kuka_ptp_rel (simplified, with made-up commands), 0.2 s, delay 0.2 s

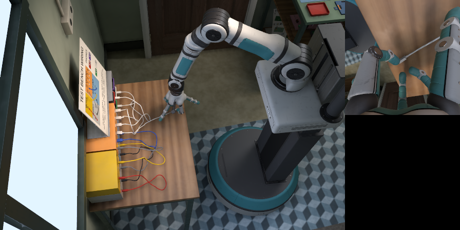R joints 18 62 102 1 15 50, 515 -147 813, 0 0 -100, 36 -93 0, 30, tips 0 -23 133, 111 -36 131, 14 18 133, -13 19 132, -113 -37 129. Torso joints 848. Base. Camera 626 781 2360, -5 -49 -87, -99 11 0

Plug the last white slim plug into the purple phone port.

PTP_REL {A1 0.09, A2 1.48, A3 -1.08, A4 0.03, A5 -0.41, A6 -0.12}
GRIP(29.9)
